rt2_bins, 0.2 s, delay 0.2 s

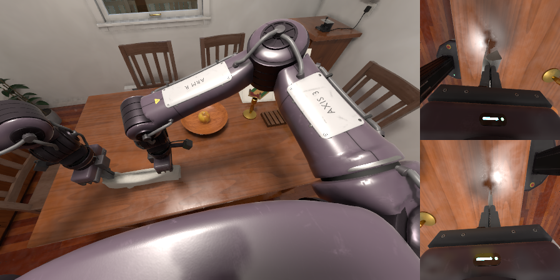R 368 93 161, 0 1 -100, -100 0 0, 2. L 370 302 178, 0 -1 -100, 100 0 0, 2. Base. Head -12 56. Camera 125 -12 666, 55 -12 -83, -21 -98 0

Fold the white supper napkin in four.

0 128 128 128 128 128 128 255 128 128 128 128 128 128 247 128 108 128 128 128
